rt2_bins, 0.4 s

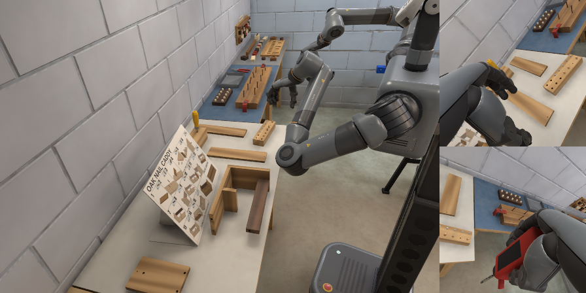R 471 -335 372, 0 -1 -100, 94 -34 0, 33, tips 2 23 121, 26 69 124, 6 76 126, -15 75 121. L 471 -14 335, 2 -3 -100, -97 24 -3, 65, tips 17 -5 124, 27 -87 125, 6 -87 125, -16 -88 121. Base. Camera 92 1047 892, 46 -68 -57, -85 -51 -8

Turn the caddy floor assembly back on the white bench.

0 128 128 128 128 128 128 206 128 128 128 128 128 128 128 128 128 128 128 128 138 186 142 89 138 130 139 128 125 128 128 133 128 128 133 128 128 133 128 128 128 128
